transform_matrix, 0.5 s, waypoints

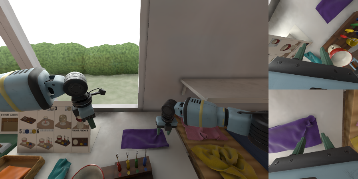R 566 -187 55, 0 2 -100, -1 -100 -2, 54. L 497 204 234, 9 0 -100, -84 -54 -8, 48. Base. Head 0 29. Camera 193 0 575, 88 0 -48, 0 -100 0
right matrix: 1.000 -0.008 0.000 0.566 -0.008 -1.000 0.016 -0.187 0.000 -0.016 -1.000 0.055; gripper: 0.054
left matrix: 0.538 -0.838 0.089 0.497 -0.841 -0.540 0.002 0.204 0.046 -0.076 -0.996 0.234; gripper: 0.048
base: 0.000 0.000 0.000
head: 0.000 0.499

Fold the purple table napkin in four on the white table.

right matrix: 1.000 -0.008 0.001 0.568 -0.008 -1.000 0.016 -0.184 0.000 -0.016 -1.000 0.013
head: 0.003 0.500
